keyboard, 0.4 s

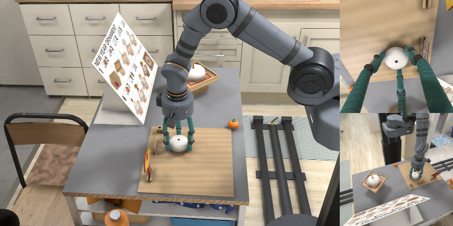R -10 872 943, -1 100 0, -88 0 -48, 69. Camera 892, -3 62 79, 100 5 0

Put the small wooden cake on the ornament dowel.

> d5 r30 w19 e1 x9
